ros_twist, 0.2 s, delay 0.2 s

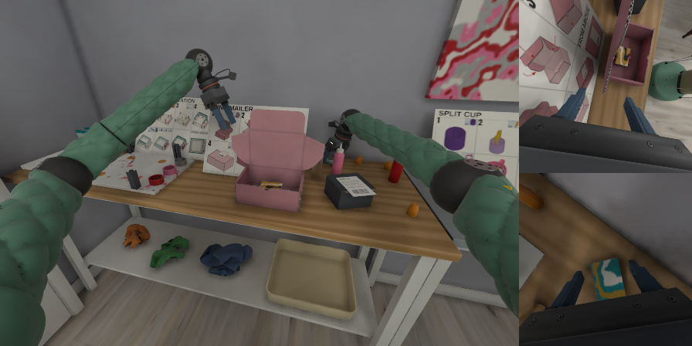R 1139 -69 23, 22 26 -94, 76 -65 0, 81. L 869 319 236, 0 -42 -91, -100 0 0, 69. Base. Camera 154 25 447, 85 21 -48, 24 -97 0

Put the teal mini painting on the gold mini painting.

right_twist: {linear: {x: 0.000, y: 0.000, z: 0.000}, angular: {x: 0.00, y: 0.00, z: 0.00}}
right_gripper: {position: 0.081}
left_twist: {linear: {x: 0.000, y: 0.000, z: 0.000}, angular: {x: 0.00, y: 0.00, z: 0.00}}
left_gripper: {position: 0.069}
cmd_vel: {linear: {x: 0.000, y: 0.000}, angular: {z: 0.00}}
